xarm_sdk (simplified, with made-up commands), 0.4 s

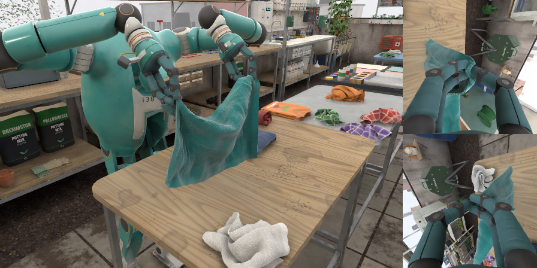R 523 -223 1136, 71 1 -70, -70 4 -71, 0, tips 0 -7 144, 12 8 146, -12 4 146. L 525 71 1133, 71 2 -71, 71 6 71, 0, tips 0 8 143, 12 -10 145, -12 -8 145. Base. Camera 1028 -635 1317, -65 65 -39, 71 71 -1
right.set_servo_cartesian([523.1, -223.0, 1135.9, -134.8, 2.1, -91.2])
right.set_gripper_position(0)
right.move_thumb(0.0, -6.9, 144.3)
right.move_index(11.5, 7.9, 146.5)
right.move_middle(-11.5, 4.3, 146.0)
left.set_servo_cartesian([525.3, 71.3, 1132.7, 135.1, 1.6, 93.3])
left.set_gripper_position(0)
left.move_thumb(0.0, 8.0, 143.1)
left.move_index(11.5, -9.7, 145.1)
left.move_middle(-11.5, -8.4, 144.7)
base.move(0.0, 0.0, 0.0)

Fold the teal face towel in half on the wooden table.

right.set_servo_cartesian([522.2, -223.5, 1136.8, -134.6, 1.9, -91.2])
right.move_thumb(0.0, -5.7, 143.5)
right.move_index(11.5, 5.7, 145.6)
right.move_middle(-11.5, 3.9, 146.0)
left.set_servo_cartesian([524.4, 70.9, 1133.2, 135.0, 1.6, 93.3])
left.move_thumb(0.0, -10.1, 132.6)
left.move_index(11.5, 7.3, 137.1)
left.move_middle(-11.5, 6.5, 137.7)
base.move(-54.2, -22.1, 0.1)
